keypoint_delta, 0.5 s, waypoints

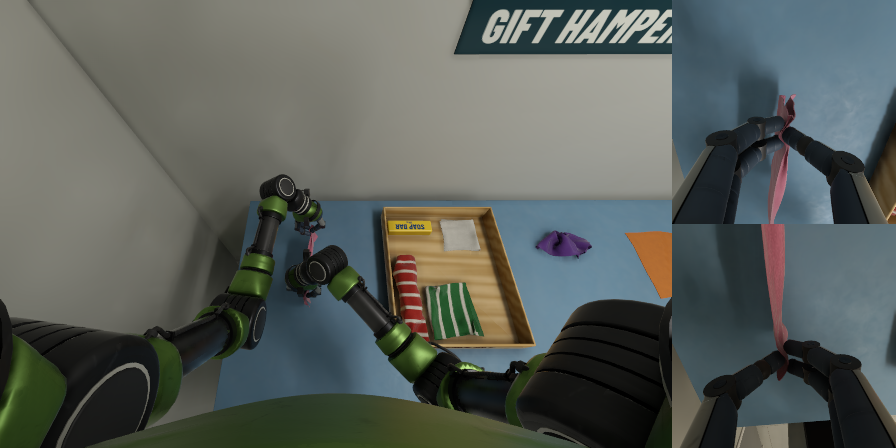R -90 839 243, 0 100 0, 100 0 -2, 0, tips 0 -7 143, 12 8 145, -12 8 145. L -86 838 453, 0 100 1, 100 0 -2, 0, tips 0 7 142, 12 -8 145, -12 -7 145. Base. Head 0 60. Camera 989, 0 87 49, 100 0 0

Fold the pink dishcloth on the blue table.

R548496477496499500505499500t500505497i500494498m500495498 L547495476505501501496501501t500495498i500505498m500505498 B500500500 E500500
